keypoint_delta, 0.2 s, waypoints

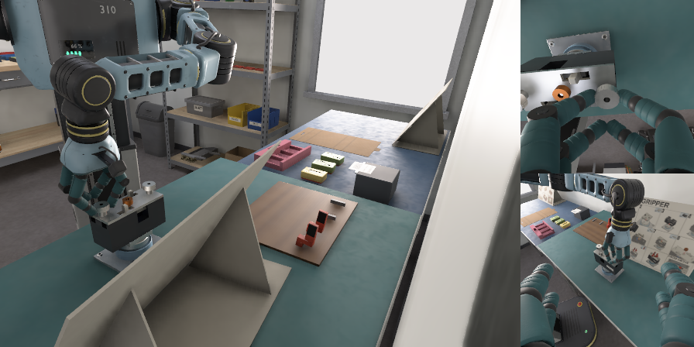R -513 108 507, 85 48 21, 21 6 -98, 112, tips 19 -66 131, 19 66 131, -19 66 131, -19 -66 131. L -286 318 543, -14 98 15, -63 2 -78, 19, tips 19 17 131, 19 -18 131, -19 -7 128, -19 7 128. Base. Camera 460, 2 42 91, 100 -4 0

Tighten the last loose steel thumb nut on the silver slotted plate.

R500500500500500500500500500 L497500500526499536524500489t500490497i500515494m500502499r500498499 B500500500
